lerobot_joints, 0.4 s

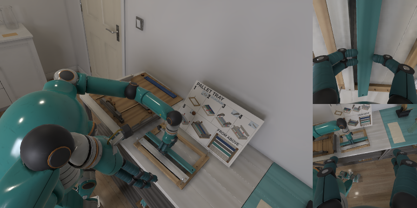R joints 118 134 -36 126 -45 87 -67, 283 -323 1258, 63 25 -73, 31 -95 -6, 126, tips 0 -75 146, 12 74 147, -12 74 147. L joints 97 19 -61 69 -105 95 96, 525 -62 850, -2 -3 -100, 87 49 -3, 30, tips 0 25 130, 12 -22 130, -12 -22 130. Torso joints 425. Base. Camera 220 -587 1683, 28 70 -66, 95 -29 10
{"right_j1.pos": 117.5, "right_j2.pos": 134.4, "right_j3.pos": -35.7, "right_j4.pos": 125.7, "right_j5.pos": -44.5, "right_j6.pos": 87.3, "right_j7.pos": -67.3, "right_grip.pos": 100, "right_thumb_x.pos": 0.0, "right_thumb_y.pos": -74.9, "right_thumb_z.pos": 145.6, "right_index_x.pos": 11.5, "right_index_y.pos": 73.6, "right_index_z.pos": 146.7, "right_middle_x.pos": -11.5, "right_middle_y.pos": 73.6, "right_middle_z.pos": 146.7, "left_j1.pos": 97.3, "left_j2.pos": 19.1, "left_j3.pos": -60.9, "left_j4.pos": 68.6, "left_j5.pos": -105.1, "left_j6.pos": 95.1, "left_j7.pos": 96.2, "left_grip.pos": 24, "left_thumb_x.pos": 0.0, "left_thumb_y.pos": 24.7, "left_thumb_z.pos": 130.1, "left_index_x.pos": 11.5, "left_index_y.pos": -22.1, "left_index_z.pos": 130.0, "left_middle_x.pos": -11.5, "left_middle_y.pos": -22.0, "left_middle_z.pos": 130.1, "t1.pos": 424.8, "forward.pos": 0.0, "left.pos": 0.0, "turn_left.pos": 0.0}

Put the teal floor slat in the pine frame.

{"right_j1.pos": 117.5, "right_j2.pos": 134.4, "right_j3.pos": -35.7, "right_j4.pos": 125.8, "right_j5.pos": -44.5, "right_j6.pos": 87.3, "right_j7.pos": -67.3, "right_grip.pos": 100, "right_thumb_x.pos": 0.0, "right_thumb_y.pos": -74.9, "right_thumb_z.pos": 145.6, "right_index_x.pos": 11.5, "right_index_y.pos": 73.6, "right_index_z.pos": 146.8, "right_middle_x.pos": -11.5, "right_middle_y.pos": 73.6, "right_middle_z.pos": 146.8, "left_j1.pos": 97.2, "left_j2.pos": 19.3, "left_j3.pos": -61.1, "left_j4.pos": 69.3, "left_j5.pos": -105.6, "left_j6.pos": 95.0, "left_j7.pos": 96.7, "left_grip.pos": 12, "left_thumb_x.pos": 0.0, "left_thumb_y.pos": 14.9, "left_thumb_z.pos": 124.8, "left_index_x.pos": 11.5, "left_index_y.pos": -15.5, "left_index_z.pos": 127.8, "left_middle_x.pos": -11.5, "left_middle_y.pos": -15.5, "left_middle_z.pos": 127.9, "t1.pos": 424.8, "forward.pos": -0.2, "left.pos": 0.1, "turn_left.pos": 0.0}
